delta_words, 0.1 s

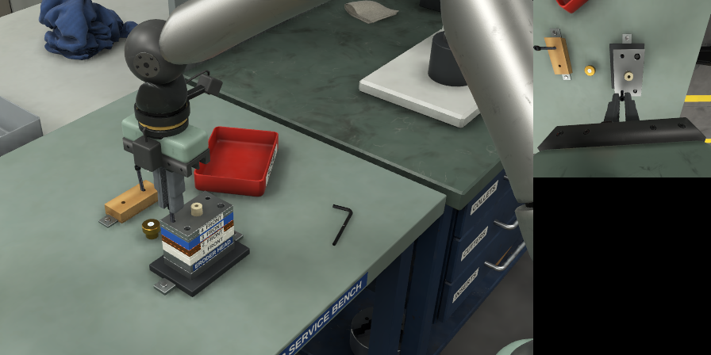R -132 610 812, 0 100 0, 82 0 -58, 9. Camera 741, 0 58 82, 100 0 0

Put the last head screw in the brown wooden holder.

R up 23 tipaway 0 close 8
